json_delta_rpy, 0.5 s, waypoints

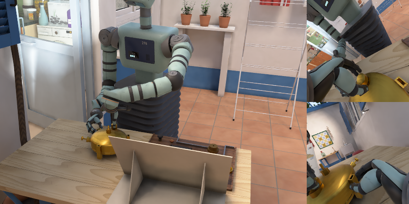R 470 -5 54, 37 86 -36, 92 -40 0, 14, tips 12 25 105, 17 51 105, 4 52 105. L 452 77 107, 0 1 -100, 79 62 0, 35, tips 13 -15 104, 20 -63 105, 5 -63 105. Base. Camera 1545 878 805, -81 -44 -39, -48 87 3

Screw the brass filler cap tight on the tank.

{"right": {"position": {"x": -0.4, "y": -0.1, "z": 0.1}, "rotation": {"roll": 0.2, "pitch": 0.1, "yaw": 0.0}, "grip": 0.00, "thumb": {"thumb_x": 1.5, "thumb_y": 21.2, "thumb_z": -7.3}, "index": {"index_x": -0.3, "index_y": -13.5, "index_z": -5.0}, "middle": {"middle_x": 0.1, "middle_y": -7.5, "middle_z": -3.0}}, "left": {"position": {"x": 0.9, "y": 0.7, "z": -0.1}, "rotation": {"roll": -0.2, "pitch": 0.2, "yaw": 58.9}, "grip": 0.45, "thumb": {"thumb_x": 0.1, "thumb_y": 0.1, "thumb_z": 0.0}, "index": {"index_x": 0.0, "index_y": -0.1, "index_z": 0.0}, "middle": {"middle_x": 0.0, "middle_y": -0.6, "middle_z": 0.0}}, "base": {"forward": 0.0, "left": -0.1, "turn_left": 0.0}}
